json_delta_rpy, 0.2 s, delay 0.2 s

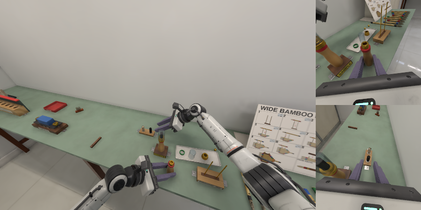R 576 113 84, 5 74 -67, 100 -7 1, 39. L 379 9 24, 48 -68 -56, -82 -57 0, 34. Base. Camera 155 19 574, 78 18 -60, 22 -97 0

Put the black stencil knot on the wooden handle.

{"right": {"position": {"x": 0.5, "y": 11.0, "z": -8.3}, "grip": 0.28}, "left": {"grip": 0.19}}
